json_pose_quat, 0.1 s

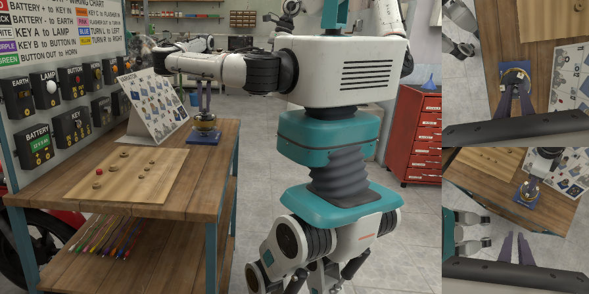R 422 -26 1089, 7 29 -96, 97 -23 0, 14. L 530 198 951, 0 0 -100, 46 89 0, 18. Base. Camera -633 664 1264, 85 -40 -36, -42 -91 1
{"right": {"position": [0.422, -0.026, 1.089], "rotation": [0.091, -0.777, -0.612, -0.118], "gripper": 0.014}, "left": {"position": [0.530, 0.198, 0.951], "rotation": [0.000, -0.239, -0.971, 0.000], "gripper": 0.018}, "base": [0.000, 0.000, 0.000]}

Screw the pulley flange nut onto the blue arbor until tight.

{"left": {"position": [0.530, 0.198, 0.952], "rotation": [0.000, -0.243, -0.970, 0.000], "gripper": 0.034}}
